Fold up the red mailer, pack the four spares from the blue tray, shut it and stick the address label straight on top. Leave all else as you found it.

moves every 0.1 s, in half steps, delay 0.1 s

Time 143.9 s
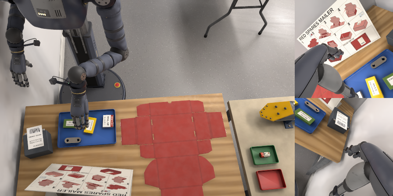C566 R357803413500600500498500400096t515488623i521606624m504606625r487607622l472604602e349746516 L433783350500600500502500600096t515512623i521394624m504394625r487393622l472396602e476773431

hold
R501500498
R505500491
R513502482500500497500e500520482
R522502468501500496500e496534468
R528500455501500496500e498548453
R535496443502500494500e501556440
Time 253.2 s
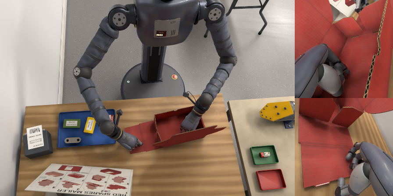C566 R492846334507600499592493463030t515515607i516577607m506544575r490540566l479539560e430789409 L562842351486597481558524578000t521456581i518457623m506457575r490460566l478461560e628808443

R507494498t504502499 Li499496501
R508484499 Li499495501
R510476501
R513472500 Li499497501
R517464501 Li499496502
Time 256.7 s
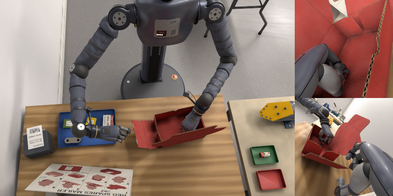C566 R482809335552586501586448498030t516516607i516578607m506544574r490540566l479539560e427784408 L562842351486597481558524578000t521456581i518456623m506457575r490460566l478461560e628808444

Li497487504
hold
Li498489503
R502506491 Li497486504
hold
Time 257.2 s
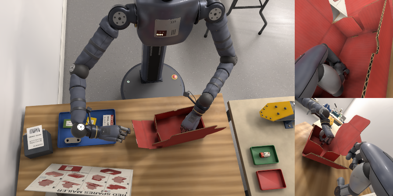C566 R482809335552586501586448498030t516516607i516578607m506544574r490540566l479539560e427784408 L562842352486597481558524578000t521456580i518455624m506457575r490460566l478461560e628808444

R501506493
Li497485504
hold
Li497484504
Rt500500501i500501502m500500501 Li497485504
Rt501497507i500506509m500501508r500499504 Li497484504
Rt502488514i501518515m499510530r500501523l501497511
Rt500479515i504529512m498538547r498524549l499507535 Li497483504
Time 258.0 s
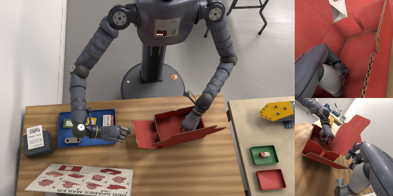C566 R483809335552586501586449498034t516514611i516582614m506544579r490539568l479539560e427784408 L562842352486597481558524578000t521456581i518454624m506457575r490460566l478461560e628808444

Rt498477509i504524506m498553542r495551552l495538547
Rt500483503i504509502m499548522r497565532l492562533
Rt500492500m500524505r500547508l493557509
Rt499497499m500515499r502520499l498530495 Li497483504
Rr501507498l500510496
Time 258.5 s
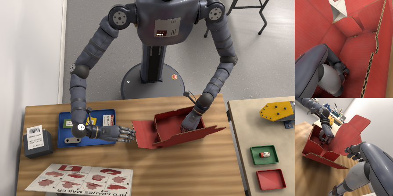C566 R483809335551586501586449498096t517488623i520606624m504598626r487603622l472596606e427784408 L562842352486597481558524578000t521456581i517454624m506457575r490460566l478461560e628808444

Rt499508501i501493501m500493499r500493499l501485504 Li497482504
Rt500516501i500488501r500489499 Li497483504
Rt500517501i500487500m500488500r500488500l500495502 Li497482504
Rt500514500i500488500m500488500r500487500l500498501
Ri500488500m500488500r500487500l500497500
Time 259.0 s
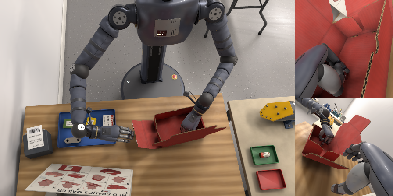C566 R483809335551586501586449498074t515504624i521592625m504592625r488593621l472589608e427784408 L562842352486597481558524578000t521456581i517453624m506457575r490460566l478461560e628808444

Rt500507500i500494500m500494500r500494500
Ri500495500m500495500r500495500l500497500 Li497481504
Ri500499500m499500500
Rt500508500i500496500m500498500
Rt500502500i500499500
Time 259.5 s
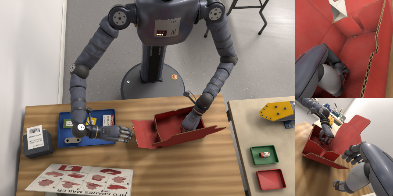C566 R483809335551586501586449498056t515512624i521583625m504582625r488582621l472584609e427784408 L562842352486597481558524578000t521456581i517453624m506457575r490460566l478461560e628808444

Rt500507500i500495500m500497500 Li496480504
Rt500497500i500499500m500499500
R499510492
R499520492501500498500
R498526493i500501500
R498528493501498496500
